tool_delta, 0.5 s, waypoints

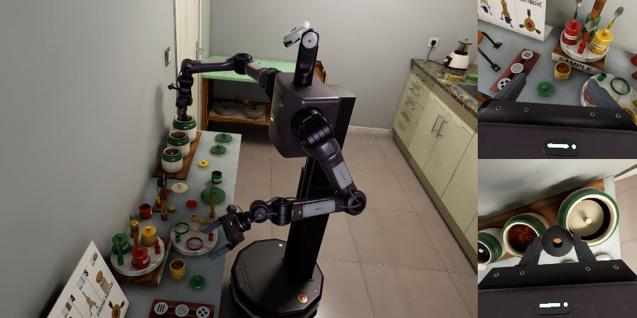R -259 868 1742, -13 99 3, 28 0 96, 55. L -41 910 843, -79 58 -21, -26 0 97, 110. Base. Camera 1832, 4 55 84, 100 -7 0

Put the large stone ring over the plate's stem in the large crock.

R519571521497500516490 L500500500 B500500500
